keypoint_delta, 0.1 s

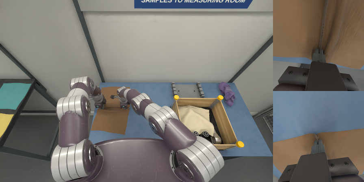R -92 943 474, 0 100 -1, -4 -1 -100, 3. L -277 943 477, 0 100 -1, -5 -1 -100, 2. Base. Head 0 56. Camera 957, 0 83 56, 100 0 0

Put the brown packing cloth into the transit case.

R501504500500500494500500503 L499502500501500504500500495 B500500500
